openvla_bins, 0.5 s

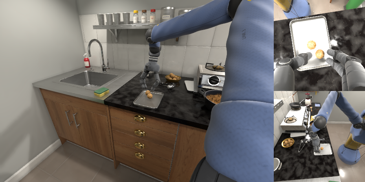R 84 -30 859, -14 96 24, -81 -25 53, 45, tips 0 -34 176, 15 33 178, -15 33 178. Base. Head -43 26. Camera 421, 0 -90 -44

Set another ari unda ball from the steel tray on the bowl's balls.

126 130 129 144 148 102 75 128 128 128 128 128 128 128 128 128 128 128 128 128 128
